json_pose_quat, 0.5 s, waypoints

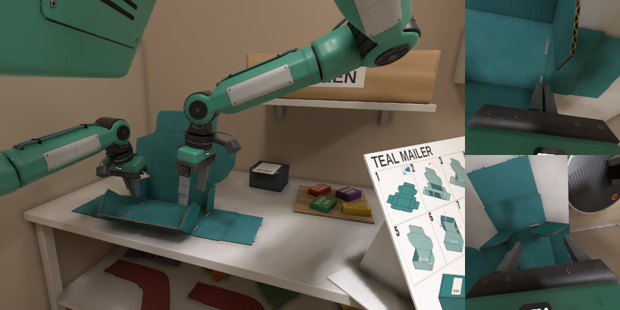R 467 -127 112, 5 14 -99, -93 35 0, 82. L 620 69 46, 30 -12 -95, 33 94 -2, 3. Base. Camera -163 -215 377, 97 -1 -26, -1 -100 2
{"right": {"position": [0.467, -0.127, 0.112], "rotation": [0.060, -0.566, 0.821, 0.041], "gripper": 0.082}, "left": {"position": [0.620, 0.069, 0.046], "rotation": [0.159, 0.165, 0.973, -0.036], "gripper": 0.003}, "base": [0.000, 0.000, 0.000]}

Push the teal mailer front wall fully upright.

{"right": {"position": [0.466, -0.127, 0.111], "rotation": [0.061, -0.575, 0.815, 0.043], "gripper": 0.076}, "left": {"position": [0.619, 0.069, 0.041], "rotation": [0.152, 0.165, 0.974, -0.040], "gripper": 0.005}}
